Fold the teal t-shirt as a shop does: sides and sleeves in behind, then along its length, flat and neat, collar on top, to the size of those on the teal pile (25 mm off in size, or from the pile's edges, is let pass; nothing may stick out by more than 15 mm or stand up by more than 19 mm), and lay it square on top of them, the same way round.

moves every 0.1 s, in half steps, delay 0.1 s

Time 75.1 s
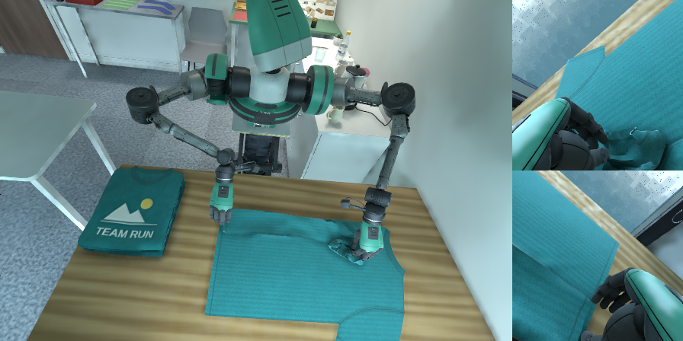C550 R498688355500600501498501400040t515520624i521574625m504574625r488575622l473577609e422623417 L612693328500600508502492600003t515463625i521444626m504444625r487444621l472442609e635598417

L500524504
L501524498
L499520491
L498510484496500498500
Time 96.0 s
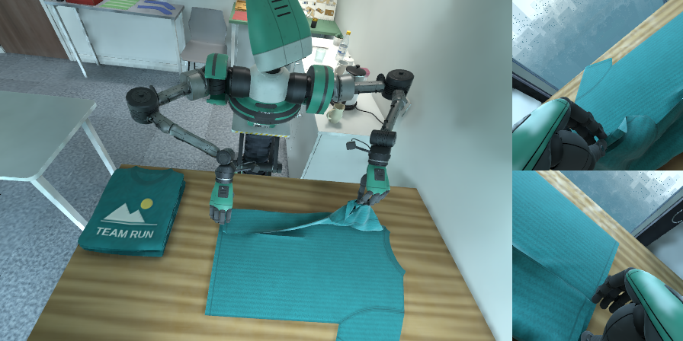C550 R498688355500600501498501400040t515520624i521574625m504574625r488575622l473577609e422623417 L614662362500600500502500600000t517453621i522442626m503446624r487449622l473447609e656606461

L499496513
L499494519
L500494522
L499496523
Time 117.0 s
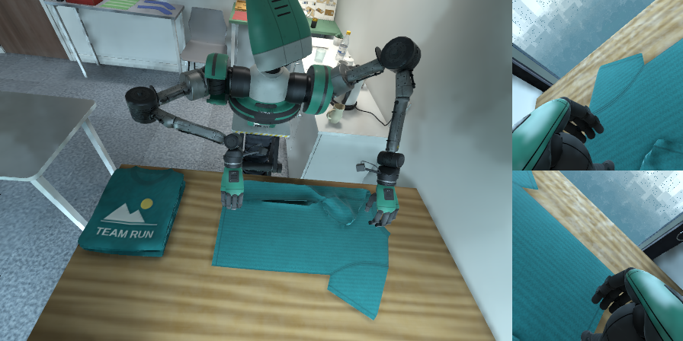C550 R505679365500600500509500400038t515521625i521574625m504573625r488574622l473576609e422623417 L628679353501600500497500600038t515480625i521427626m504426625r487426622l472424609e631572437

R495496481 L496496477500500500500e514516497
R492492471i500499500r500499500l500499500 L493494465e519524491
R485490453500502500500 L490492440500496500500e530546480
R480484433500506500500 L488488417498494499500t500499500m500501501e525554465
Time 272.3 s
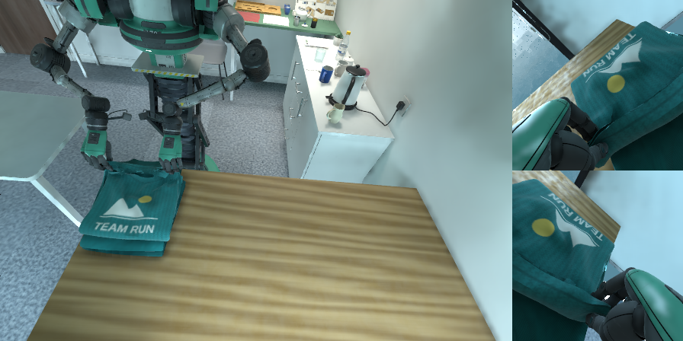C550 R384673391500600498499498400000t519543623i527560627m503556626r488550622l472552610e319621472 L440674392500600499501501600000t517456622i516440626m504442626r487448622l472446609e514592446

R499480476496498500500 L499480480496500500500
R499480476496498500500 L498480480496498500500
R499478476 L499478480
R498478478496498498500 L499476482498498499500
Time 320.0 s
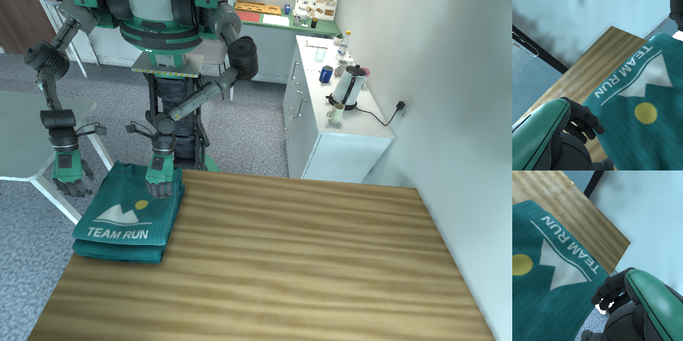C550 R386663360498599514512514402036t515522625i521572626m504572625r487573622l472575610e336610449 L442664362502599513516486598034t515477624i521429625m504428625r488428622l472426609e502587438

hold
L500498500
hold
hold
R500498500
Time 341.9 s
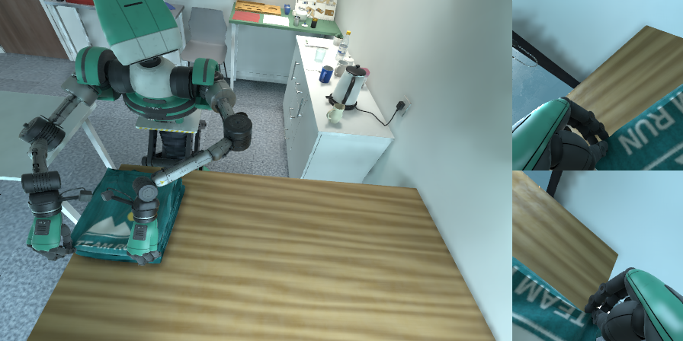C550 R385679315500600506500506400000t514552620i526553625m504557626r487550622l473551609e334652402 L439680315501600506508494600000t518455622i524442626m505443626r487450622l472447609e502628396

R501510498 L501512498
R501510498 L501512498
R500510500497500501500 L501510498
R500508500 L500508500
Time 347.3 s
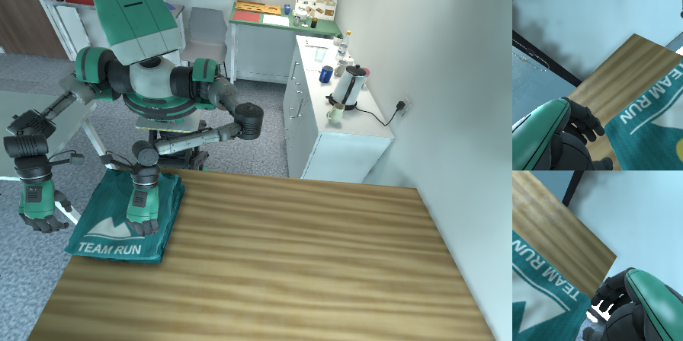C550 R386658329498599514509514401030t515525624i521569625m504569625r487570622l472571609e330644402 L441659330502599513513487598030t515476624i521431626m504431625r488431622l472429609e510618400

hold
hold
B495500500
B484500500
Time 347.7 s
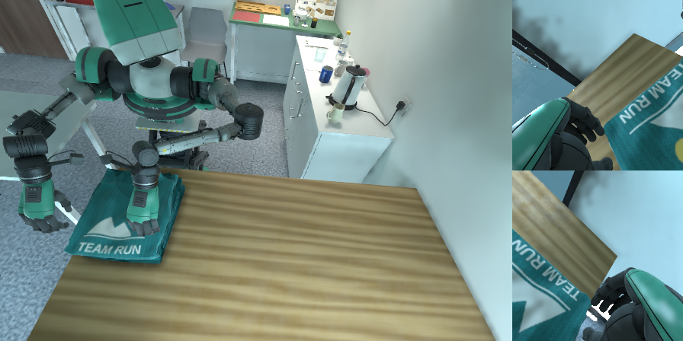C550 R385658329498599514509514401030t515525624i521569625m504569625r487570622l472571609e330644402 L441660331502599514513486598030t515476624i521431626m504431625r488431622l472429609e510618401

B469500500
B455500500
B444500501
B438500501
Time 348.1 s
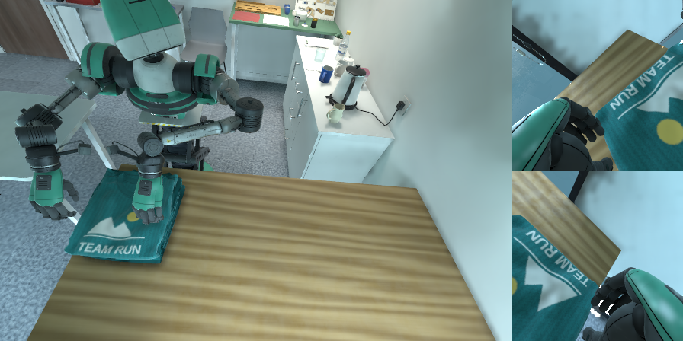C550 R386658346498599514509514401030t515525624i521569625m504569625r487570622l472571609e330644418 L441660347502599514513486598030t515476624i521431626m504431625r488431622l472429609e511618417

B436500501
B438500500
B443500500
B452500500
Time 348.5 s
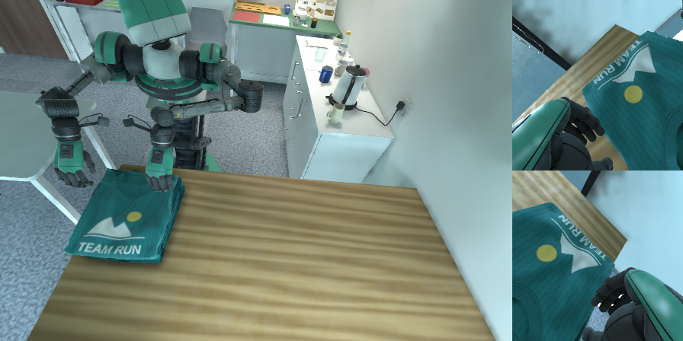C550 R386658372498599514509514401030t515525624i521569625m504569625r487570622l472571609e331644444 L442659373502599513512487598030t515476624i521431626m504431625r488431622l472429609e511618443

B465500500
B480500500
hold
hold
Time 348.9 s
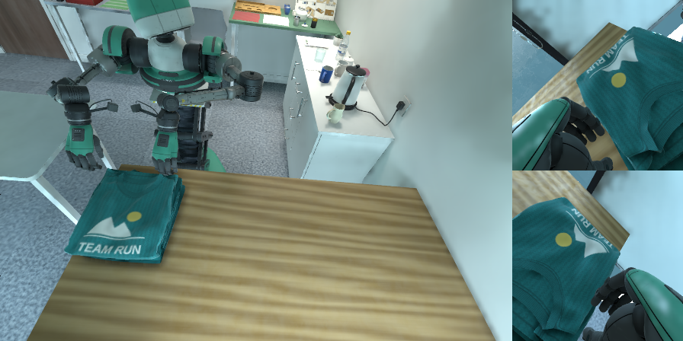C550 R387657382498599513509513401030t515525624i521569625m504569625r487570622l472571609e331644454 L442659384502599513512487598030t515476624i521431626m504431625r488431622l472429609e511618453

hold
hold
hold
hold
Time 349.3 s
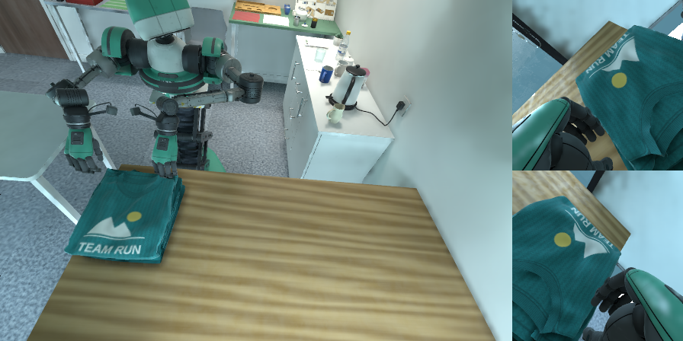C550 R387658381498599514509514401030t515525624i521569625m504569625r487570622l472571609e331644453 L442659382502599513512486598030t515476624i521431626m504431625r488431622l472429609e511618452

hold
hold
hold
hold
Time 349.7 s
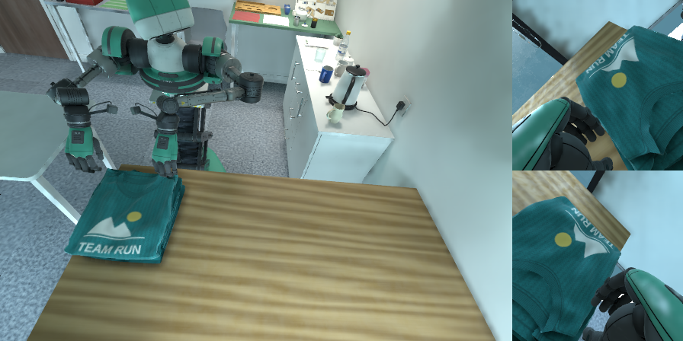C550 R387658381498599514509514401030t515525624i521569625m504569625r487570622l472571609e331644453 L442660382502599514512486598030t515476624i521431626m504431625r488431622l472429609e511618453

R498502504t500498500i500501500m500501500r500501500l500502500 L498502504t500501500i500499500m500498500r500498500l500499500
R498506506502500501500t500497500i500502500m500503500r500502500l500503500 L497506507502500501500t500502500i500498500m500497500r500497500l500498500
R495510507 L496510509
R495512507503502499500t501497500i500503500m500503500r500503500l500503500 L496510509503498499500i500498500l500498500
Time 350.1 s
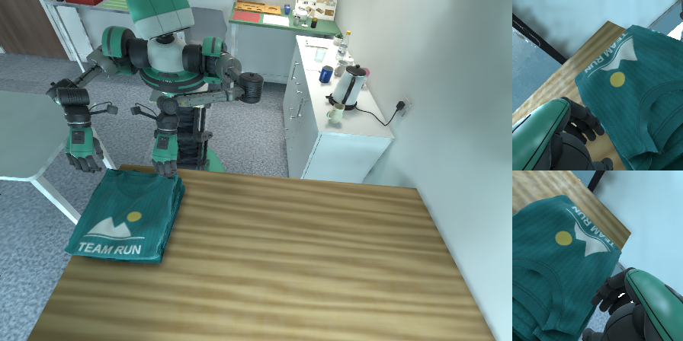C550 R386659382498599515509515402034t514523624i521571625m503571625r487571622l472574609e330645454 L441661384501599514512486598033t514477624i521429626m504429626r488428622l472427609e512619453

R494514508503502499500i500502500 L496512509503498499500t501502500i500498500m500498500r500498500l500498500
R496514509504502500500t500497500i500503500m501502500r500503500l500502500 L495514511504498500500i500498500l500498500
R496516509t500498500 L495516511t500503500i500497500m500498500r500498500l500497500
R496518509504502502500t500497500i500502500m500502500r500502500l500502500 L495518511503500499500t500502500i500498500
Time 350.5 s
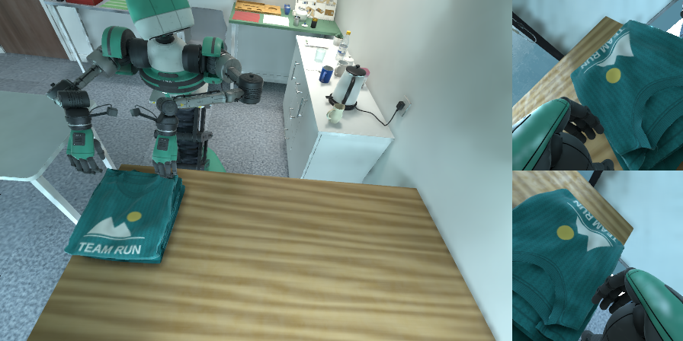C550 R385662384499599517508517402039t515520624i521574625m504574625r487575622l472576609e329647455 L440664386502599517511483598037t515479624i521427626m504427626r487426622l472425609e511620452

R494518508504502502500m500502500 L496518509504500500500t500503500i500498500m500498500r500498500l500497500
R494518508504502500500t500498500i500502500m500503500r500502500l500503500 L496520509504498500500
R495520507504502500500m500502500 L494520508504498500500t500502500i500498500m500497500r500498500l500498500
R495522507504502500500t500498500i500502500m500502500r500502500 L494520508504498500500t500502500r500498500
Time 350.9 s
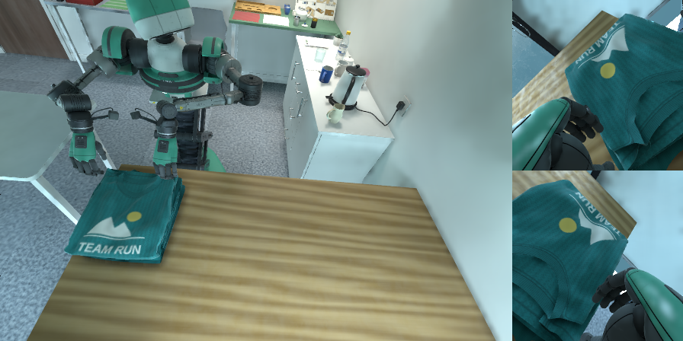C550 R384666385499598520506520402044t515518624i521576625m504576625r487576622l472579609e328648456 L440668387502598519510481598042t515482624i521425626m504425626r487424622l472422609e511621452

R496522505 L498520506504498500500t500502500i500498500r500498500l500498500
R497522503503502499500i500501500l500501500 L498522504t500502500i500498500m500499500r500498500
R499522502504502502500 L499522502503498499500
R499522502i500501500r500501500 L499522502m500499500
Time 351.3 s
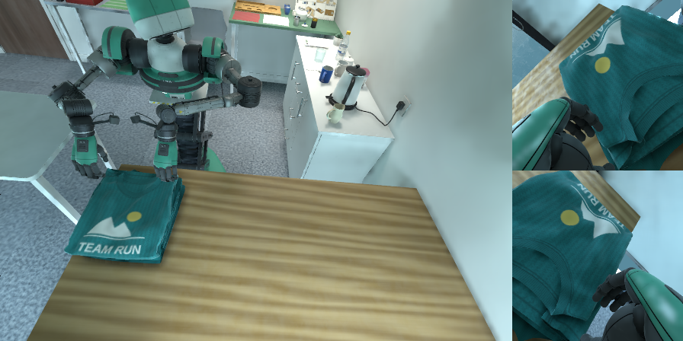C550 R383671386499598522505522403046t515516624i521577625m504577625r487578622l472580609e328650457 L439672388502598522509478597046t515484624i521423626m504423626r487422622l472420609e510623452

R499522502502500501500 L499520502502500501500
R499522502t500499500m500501500l500501500 L499520502t500501500r500499500l500499500
R499520502 L499520502502500501500
R499520502 L499520502
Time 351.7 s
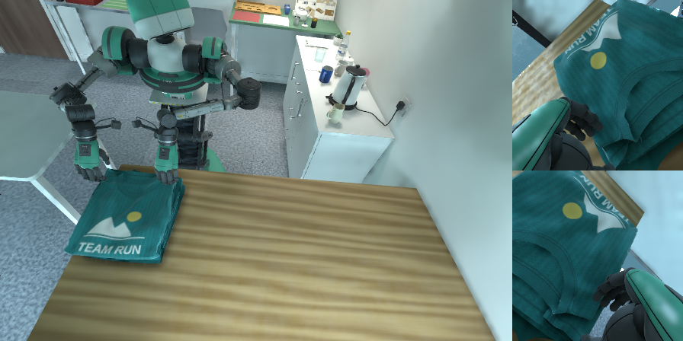C550 R383676386499597523505523403047t515516624i521578625m504578625r487578622l472580609e328652458 L439677389502597523509477597047t515484624i521422626m504422626r487421622l472419609e510625451

R500518500503500499500 L497518501
R500516500 L500516500e498498499
R500514500 L500514500501500498500
R499512502 L500512500
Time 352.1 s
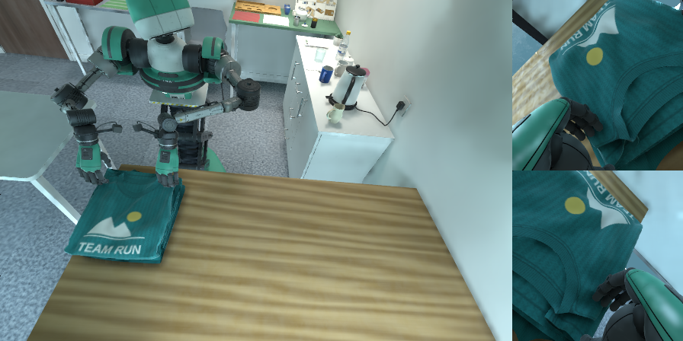C550 R383679386499597524505524403048t515516624i521578625m504578625r487578622l472581609e328653459 L439680389502597524509476597047t515484624i521422626m504422626r487421622l472419609e510625451

R499508502
hold
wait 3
R500502500 L500502500
R500504500 L500504500
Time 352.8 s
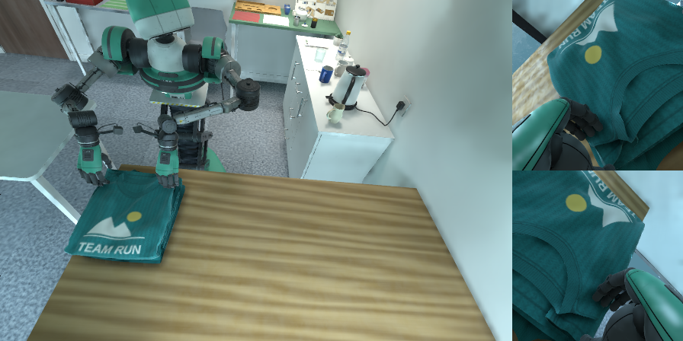C550 R383680386499597524505524403048t515516624i521578625m504578625r487578622l472581609e328654459 L439681389502597524509476597047t515484624i521422626m504422626r487421622l472419609e510626451

R500506500 L499506502
R500506500 L499504502
hold
hold
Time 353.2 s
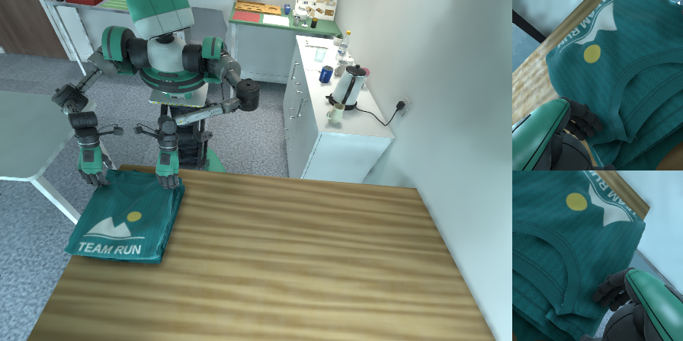C550 R383682386499597524505524403048t515516624i521578625m504578625r487578622l472581609e328654459 L439682389502597524508476597047t515484624i521422626m504422626r487421622l472419609e510626451

L502500501
hold
L500500500
hold
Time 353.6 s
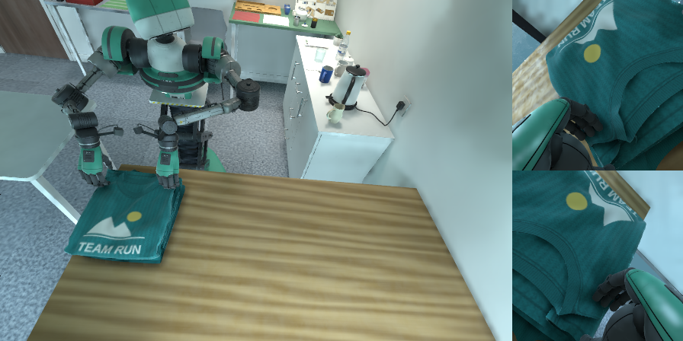C550 R383682386499597524505524403048t515516624i521578625m504578625r487578622l472581609e328654459 L439682389502597524508476597047t515484624i521422626m504422626r487421622l472419609e510626451

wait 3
R499502502 L500500500
L500502500
R500502500
hold
hold
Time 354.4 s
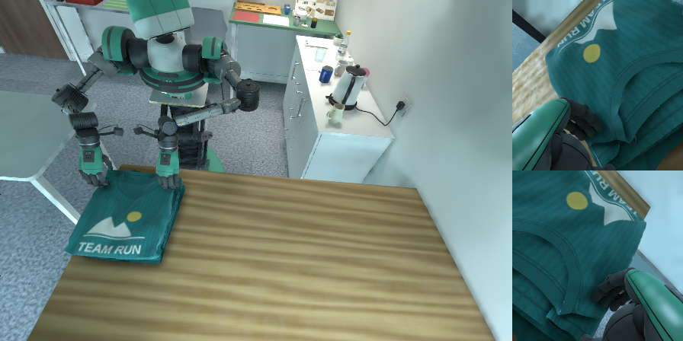C550 R383682386499597524505524403048t515516624i521578625m504578625r487578622l472581609e328654459 L439682389502597524508476597047t515484624i521422626m504422626r487421622l472419609e510627451

hold
Lm500499500
hold
Lm501499499
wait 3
L500502500m499500501
R499502502
hold
R500502500
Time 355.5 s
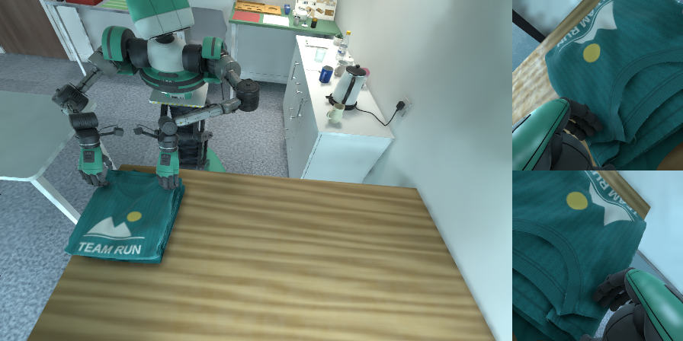C550 R383682386499597524505524403048t515516624i521578625m504578625r487578622l472581609e328655459 L439683389502597524508476597048t515485624i521422626m504422625r487421622l472419609e510627451

hold
hold
hold
Lm501500500
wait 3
Rm499500499
R500502500
Lm499500500
Rm500501500
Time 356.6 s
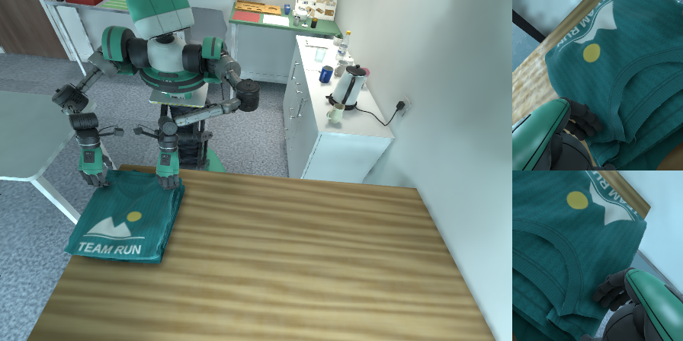C550 R383683386499597524505524403048t515516624i521578625m503578624r487578622l472581609e328655459 L439683389502597524508476597047t515485624i521422626m505422625r487421622l472419609e510627451

Rm500501501
hold
hold
Lm500500499
R499500502m501500500
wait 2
L501500503m500500501
R501500503 L500500504
R500500504i500501500 L500500504
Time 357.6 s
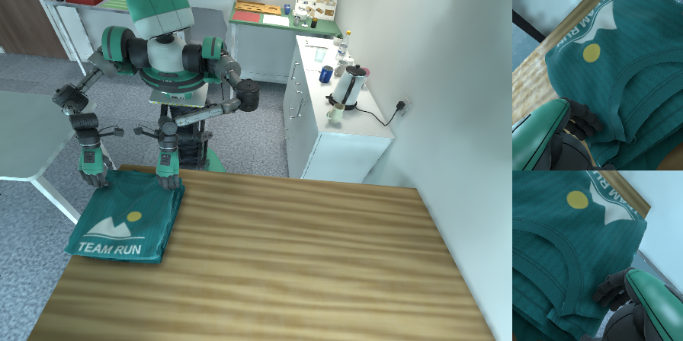C550 R383683386499597524505524403048t515516624i521578625m504579625r487578622l472581609e328655460 L439683389502597524508476597047t515485624i521422626m504422625r487421622l472419609e510627451

R500500506 L500500506
R500500506m500499501 L500500506
R499500508 L500500506
R499500508 L500500506m501500500
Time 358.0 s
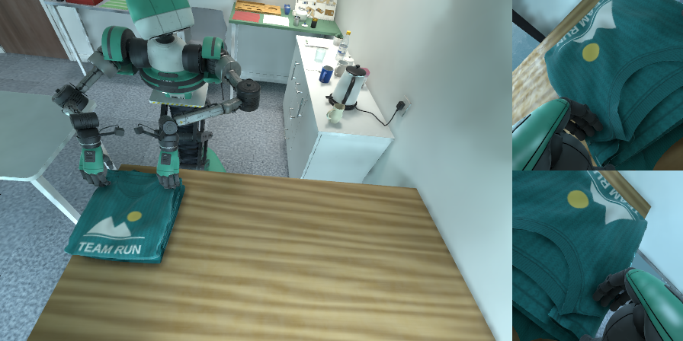C550 R383683387499597524505524403049t515516624i521579625m504579626r487578622l472581609e327655460 L439683390502597524509476597048t515485624i521422626m504422625r487421622l472419609e510627451

R501500507i500499501 L500500506
R501500507m499500500 L501500507
R501500507m499500499 L501500507
R500500506 L500500506
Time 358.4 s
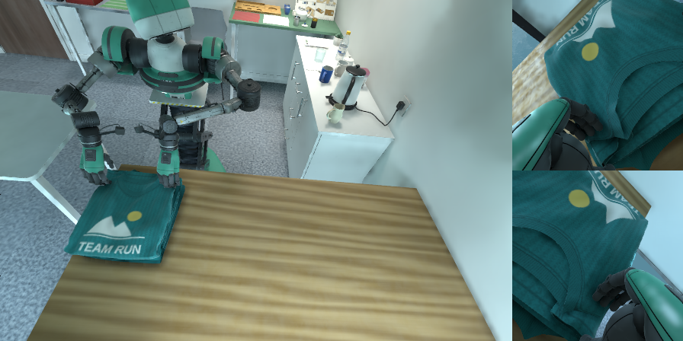C550 R383683389499597524505524403048t515516624i521579626m504578626r487578622l472581609e326655461 L439683391502597524508476597048t515485624i521422626m505422625r487421622l472419609e511627452

R500500506 L500498506
R500500504i501499499
R500500504 L500498504m499501500
hold
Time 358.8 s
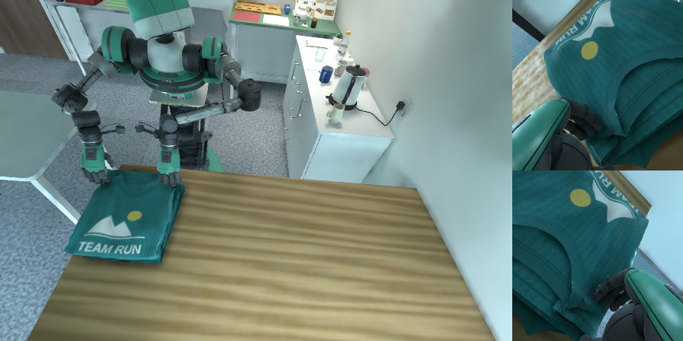C550 R383683390499597524505524403048t515516624i521578626m503578625r487578622l472581609e326656461 L439683392503597524508476597048t515485624i521422626m505422625r487421622l472419609e511627452

Rm501499500
L500500500
Ri499500500
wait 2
R500494500 L500494500r500501500
R500488500497500501500t500501500r500498500l501498500 L500490500499500502500t500499500i500501500r500502500l500502500
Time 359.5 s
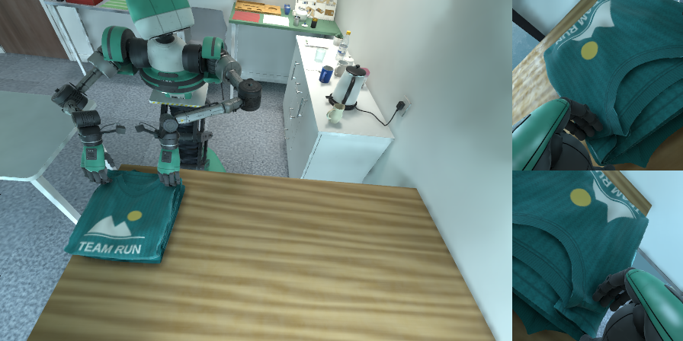C550 R383683390499597524505524403048t515516624i521578625m504578625r487578622l472581609e326656461 L439683392503597524508476597047t515485624i521422626m504422625r487421622l472419609e511627452

R500484500t501505500i500498500m500499500r500494500l501494500 L500484500m500501500r500501500l500501500
R500482500t500502500r500499500l500498500 L500484500497500501500t500498500i500502500m500502500r500502500l500502500
R500482500498500499500t501507500i500496500m500498500r500496500l500496500 L500482500t501494500i500503500r500506500l500506500
R500484500496500498500t500501500i500498500r500501500l500501500 L500486500496500500500t500498500i500502500m500502500r500502500l501502500
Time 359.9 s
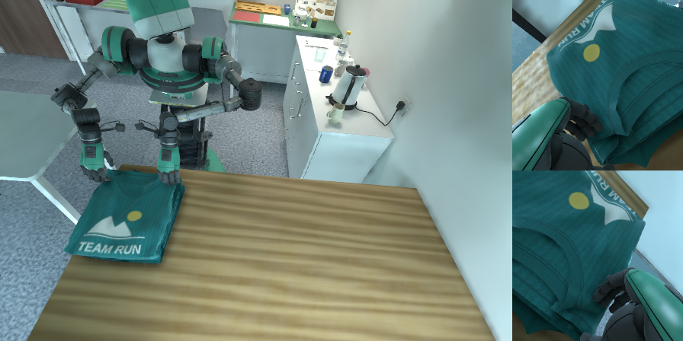C550 R383680390499597523505523403043t515518624i521576625m504577625r487575622l473577609e326655461 L439680392502597522509477597045t515483624i521424626m504423625r487423622l472421609e512626452

R501488498496500500500t500504500i500498500r500496500l500496500 L499490497496500500500t500494499i500504499r500505500l501505500
R501490498496500500500t500510498i500494499m500496499r500496500l500496500 L500494496494500500500t500499500i500502500m500503500r500501500l501500500
R500494494494500500500t499500500i500499500m499500500r500499500l500499500 L499496493494500500500t500495499i500504499m500501499r500501500l500501500
R499498491492500499500t500507499i500496500m500497500r500499500l500499500 L499498491493500501500t500500501i500501500m500502500r500501500l500501500
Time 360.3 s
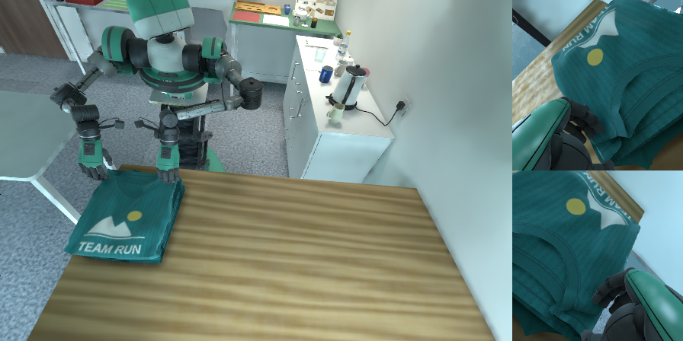C550 R384677389499598520505520402033t515525623i521572625m504574625r487571622l472573609e325654461 L439678391502598519509481598037t515479624i521427625m504426625r487428622l473425609e512625453

R501500487492500499500t500497501i500500501m500499501 L499498487491502501500t500496500i500502500
R502500486491500501500t500501500i500499500m500499500r500497500l500497500 L500498485491500501500t501487497i500506499m500504499r500504500l500504500
R501498483491500501500t501512497i500493498m500496499 L499500482491500501500t500497500i500503500m500504500r500503500
R501498481489500500500t500502501i500496500m500495500r500496500l500496500 L497500481491500501500t500496499m500502500r500504500l500504500
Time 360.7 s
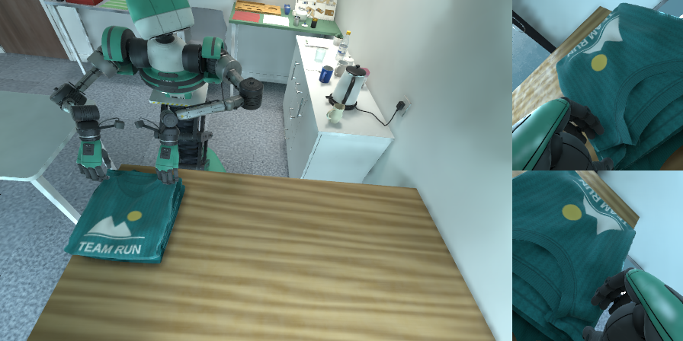C550 R384677386499599514505514401031t515525624i521570625m504573625r487570622l472572609e325655461 L439678388501599513509487599026t516471623i521432625m504429625r487430622l473428609e512626453

R501498481490500498500 L499500482491500501500t501489497i500505499m500503499
R502500486490500498500t499496502i500499501m500496501r500497500l500497500 L498498484491500501500t500500501i500503501m500503501r500503500l500503500
R500500489491500501500t500502500i500499500m500499500 L499500487491500501500t500499500i500501500m500501500
R501500492491500501500t501512497i500494499m500497499 L499500491491500501500t500493498i500505499m500504499l500502500
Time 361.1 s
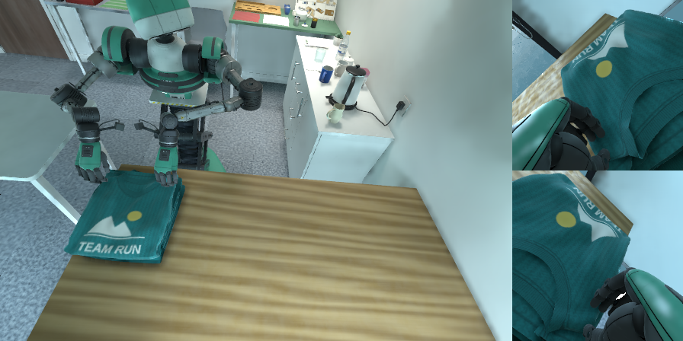C550 R384677382500600507505507400024t515528625i521566625m504567625r487567622l472569609e325655461 L438678384501600507509493599018t516466623i521435625m504432625r487433622l473431609e512626452

R500502494494500500500t500502500i500499500m500499500r500499500 L500502494493500501500t499504501i500501500m500503500
R499506497494500500500t500505499i500497500m500498500l500499500 L500504496495500502500t500497500i500503500m500502500r500501500
R500510500t499494501i500502500e491500505 L499508497496500500500t499508502i500498501m500499501e502498501
R500516500i500501500 L501514498t500504501m500501500e502498501
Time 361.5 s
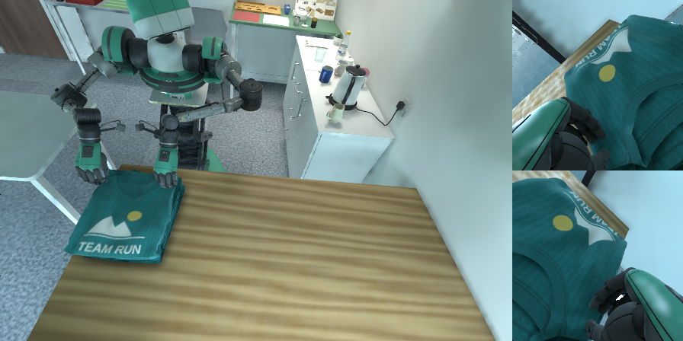C550 R384678381500600502505502400015t515534624i521563625m504566625r487566622l472568609e324656462 L438679382500600503509497600015t515466623i521437625m504435625r487435622l473432609e512627453

R500516500498500499500 L501516498497500501500
R500518500496500498500 L500516500497500501500l500501500
R500516500 L500516500
R500514500 L499512502498500499500
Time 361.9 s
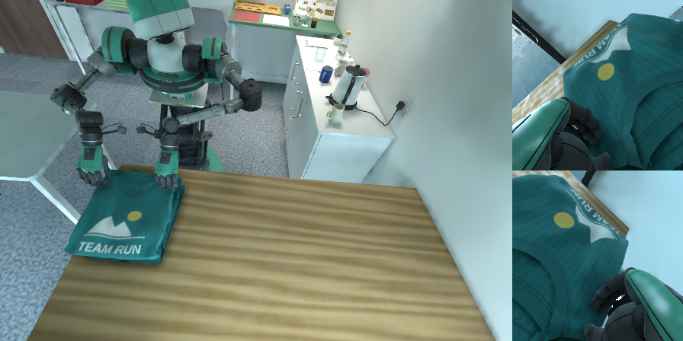C550 R384682381500600501505501400020t515530624i521564625m504565625r487565622l472567609e323657463 L438682382500600501509499600020t515470624i521436625m504436625r488435622l472433609e513628453

R500508500t501501500r500498500l500498500 L500508500
Rt501506499i500498500m500499500r500495500l500495500
Rt501511497i500495499m500497499
Rt501512497i500494499m500496499r500496500
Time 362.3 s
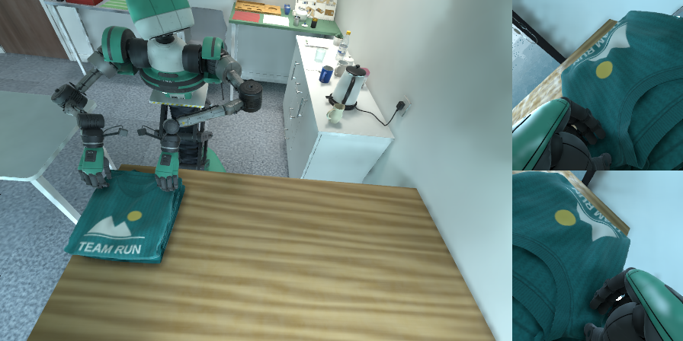C550 R384683381500600500505500400017t515532624i521564625m504564625r487562622l472564609e323657464 L438684382500600500509500600020t515471624i521436625m504436625r487435622l472433609e513628453

Rt500507498i500496499m500497499l501498500
Rt500501500r500498500
Rt500497501i500501500r500498500l500498500
Rt500496502m500500501l500498500
Rt500496502i500502501
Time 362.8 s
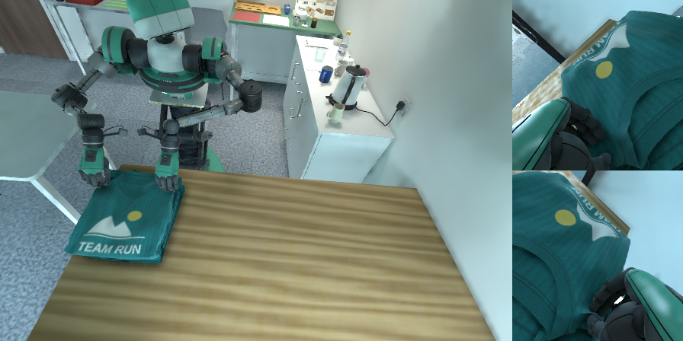C550 R384683381500600500505500400008t516538623i521560624m504562625r487558622l472560609e323657464 L438684382500600500509500600020t515471624i521436625m504436625r488435622l472433609e513628453

Rt499496501r500499500
Rr500498500l500499500
Rm500499500l500498500
R499502502 L499500502
R499508502t500500501l500499500 L501506503
R501512503t500499501 L501510503
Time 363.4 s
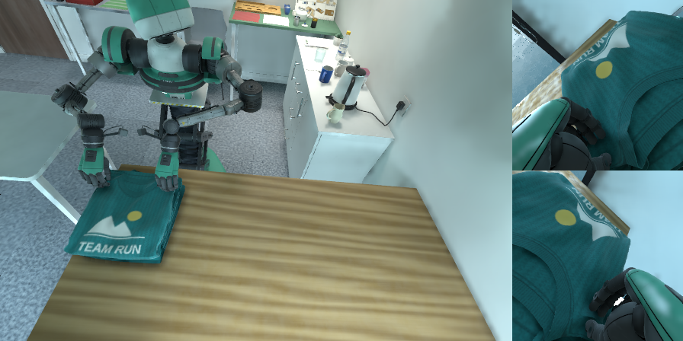C550 R384684381500600500505500400012t515535623i521561625m504561625r487556622l472558609e323658464 L438684382500600500509500600020t515471624i521436625m504436625r487435622l472433609e513629453

R501510503 L499510502
hold
L500502500
L500502500
hold
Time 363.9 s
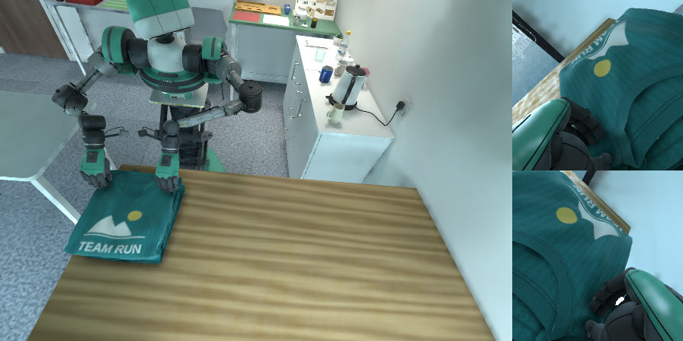C550 R384685381500600500505500400012t515534624i521561625m504561625r487556622l472558609e323658464 L438685382500600500509500600020t515470624i521436625m504436625r487435622l472433609e513629453

R500502500 Lm500500501
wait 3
Lt500498500i500501500m500501500r500504500l500503500
R500502500t500499500m500501500r500503500l500503500 L501500498t501488497i500505499m500504499r500506500l500506500
R499502497t500498500r500505500l500505500 Lt502478493i499511497m500506498
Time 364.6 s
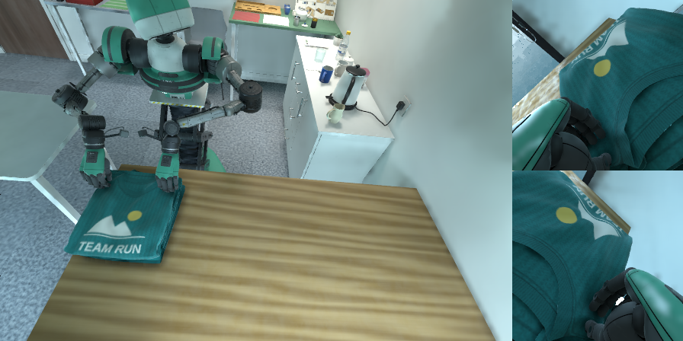C550 R384685381500600500505500400012t515534624i521561625m504561625r487556622l472558609e323658464 L438685382500600500509500600018t515470624i521436625m504436625r487437622l472435609e513629453

Rr500505500l500506500 L499502497t504468486i499517494m501510496r500504500l500504500
R500500496t500502500r501500500l501500500 L500502496t503474487i499515494m501509496r500503500l500503500
Rt501509498i500497499m500499500r500496500l500496500 Lt502484492r500503500
R500502496t502519494i500493498m500496499 L500500496t503485492i500514495m500505499l500503500
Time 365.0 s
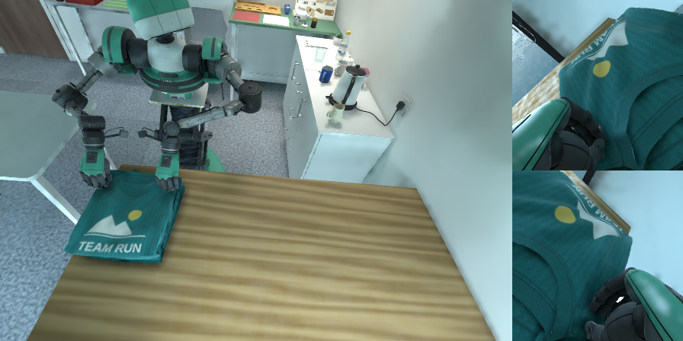C550 R384685380500600500505500400012t515534624i521560625m504561625r488560622l473562609e324658464 L438686382500600500509500600000t516450618i520443623m505445622r487442622l472440609e512630453

R500502496t503528487i499487495m500493497 Lt499515506i501496502m499496503r500498500l500498500
R499498502t503527486i499486494m500492497 L499500502t500510505i500497501r500499500l501500500
R500498504r500499500 Lt501496500i499505499m500500501r500502500l500501500
Rt504523488 Lt503477490i499513495m500505498l500503500
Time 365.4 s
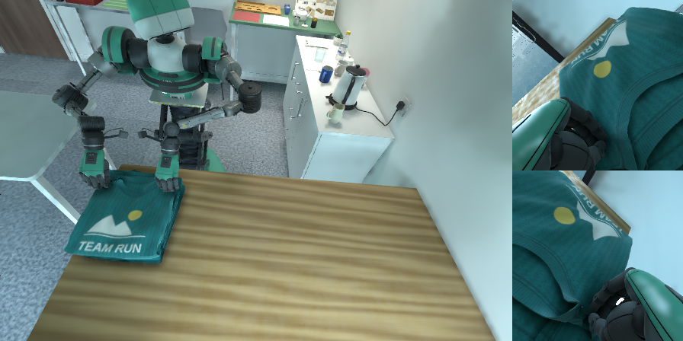C550 R384685380500600500505500400000t515544621i520558624m504557624r487556622l472558609e324658464 L438686382500600500509500600001t515458622i521442624m504443624r487442622l473440609e512630453

Rt504523488i500485494r500499500l500499500 Lt504473486i499515494m501507497
Ri500484494m501493498r500499500 Li499515493m500506497r500502500l500502500
R500500500t503520490i500485495m501494498r500499500l500498500 Lt503484491i500513495m500504498
Rt502515494i499488497m500496499r500499500 Lt500516505i501498501m500495502r500496500l500496500
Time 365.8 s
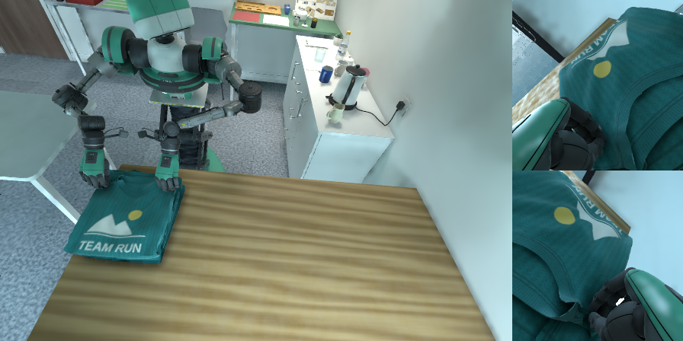C550 R384685380500600500505500400000t515545621i521559624m504557624r487555622l472557609e324658464 L438686382500600500509500600000t515449619i520443624m504446623r487446622l472444609e512630453

Rt501509497i499492498m500497499r500499500 Lm500494503r500495500
Rt501505499i499494499m500498500r500499500l500499500 Li500498501m500493503
Rt501503500i500495499r500498500l500499500 Lm500495502
Rt501501500i500496499m500499500 Lt500504501m500496502
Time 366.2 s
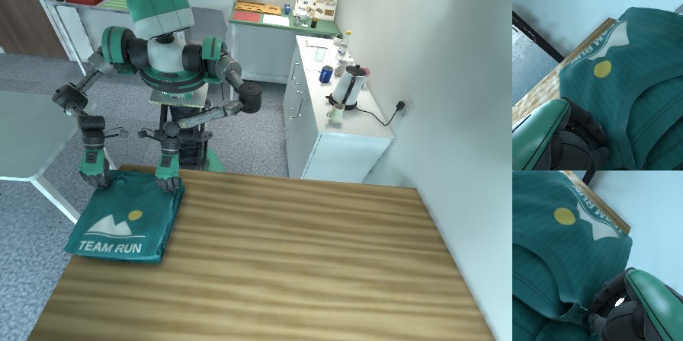C550 R384685380500600500505500400000t515543622i521558625m504557625r487554622l472556609e324658464 L438686382500600500509500600007t515464624i521442625m504441625r487441622l472439609e512630453

Rt501500500i500497499l500499500 L501500498
Rr500499500l500499500 Lm500497501
Rt501507498i500494498m500497499 L501498498t500502500i500498501m500497501r500499500l500499500
Rt502518492i500488495m500494497 L500494500498500499500
Rt504529484i499482492m500491496 L502488501496500500500t500503500i500496501m500495501r500498500l500497500
Rt504529484i499481492 L502484501495500502500t500502500m500496500r500498500
